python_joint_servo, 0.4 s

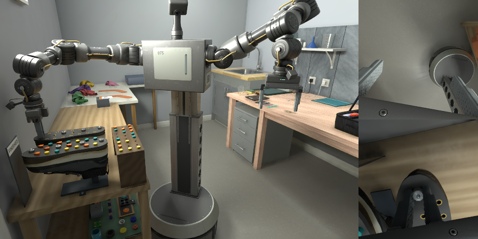R joints 98 35 -113 59 -78 15 162, 627 -420 200, 0 0 -100, -74 -67 0, 16. L joints -12 122 5 120 -66 23 130, 366 516 328, 0 0 -100, 0 -100 0, 110. Torso joints 803. Base. Camera 1236 421 569, -89 -31 -34, -33 95 -1
right.servo_j([1.715, 0.614, -1.975, 1.030, -1.354, 0.264, 2.831])
right.gripper.move(0.016)
left.servo_j([-0.206, 2.134, 0.092, 2.093, -1.156, 0.400, 2.264])
left.gripper.move(0.110)
torso.move(0.803)
base.move(0.000, 0.000, 0.000)

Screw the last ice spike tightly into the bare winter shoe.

right.servo_j([1.754, 0.603, -2.086, 1.062, -1.279, 0.328, 2.255])
right.gripper.move(0.031)
left.servo_j([-0.208, 2.132, 0.091, 2.094, -1.154, 0.396, 2.265])
torso.move(0.804)
